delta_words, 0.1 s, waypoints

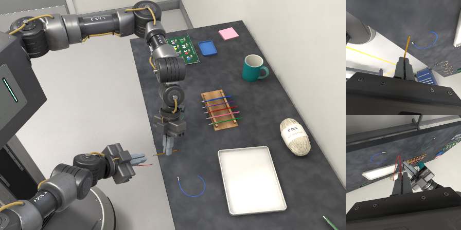R -126 914 553, 64 57 52, -48 -23 85, 2. L -46 978 621, -9 86 -50, 74 -28 -61, 2. Camera 1081, -2 78 62, 100 3 0

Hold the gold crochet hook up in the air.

R right 1 tipnear 5 ccw 4 tipright 4 close 2 L away 1 close 2
